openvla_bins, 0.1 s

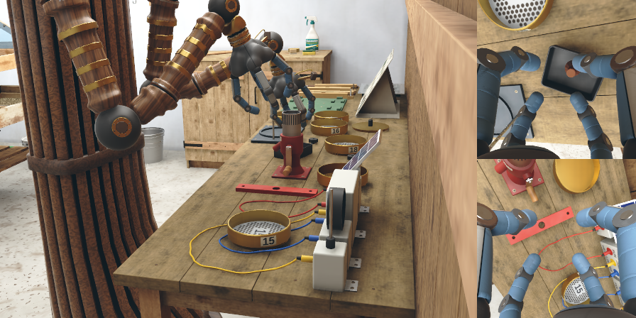R 89 -163 1498, 45 81 39, 15 36 -92, 75, tips 0 -47 178, 48 0 179, 0 47 179, -48 0 179. L 205 -135 1882, 35 87 35, 32 24 -92, 64, tips 0 42 179, 42 0 179, 0 -41 179, -42 0 179. Camera 555, -4 -96 -29

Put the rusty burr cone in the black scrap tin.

128 128 128 128 128 128 98 128 128 128 128 128 128 128 128 128 128 128 128 138 114 132 130 128 124 86 128 128 128 128 128 128 128 128 128 128 128 128
